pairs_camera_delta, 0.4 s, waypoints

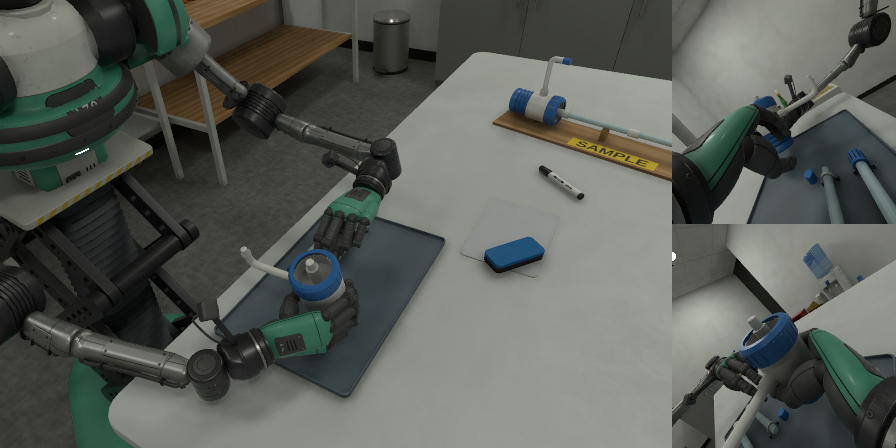R -10 96 793, 37 -55 75, 91 6 -41, 42, tips 18 19 122, 20 77 123, 4 74 125, -12 79 121, -29 82 109. L -12 59 858, -28 96 7, 36 4 93, 30, tips 15 -24 124, 24 -69 125, 6 -69 126, -10 -41 65, -22 -39 59. Base. Camera 667, -4 -78 -63

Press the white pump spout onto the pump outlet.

R: position x=+36 y=+19 z=-17 rotation rx=-21.6 ry=+11.8 rz=-8.2 grip=-15 thumb thumb_x=+5 thumb_y=+46 thumb_z=-18 index index_x=+0 index_y=-25 index_z=-5 middle middle_x=+0 middle_y=-10 middle_z=-3 ring ring_x=+0 ring_y=-6 ring_z=-1 little little_x=+0 little_y=-2 little_z=+0 | L: position x=+6 y=+6 z=+5 rotation rx=+27.6 ry=+4.0 rz=-15.6 grip=-1 thumb thumb_x=+1 thumb_y=+1 thumb_z=+0 index index_x=+0 index_y=+0 index_z=+0 middle middle_x=+0 middle_y=+0 middle_z=+0 ring ring_x=+0 ring_y=+0 ring_z=+0 little little_x=+0 little_y=+0 little_z=+0 | base forward=+0 left=+0 turn_left=+0.0
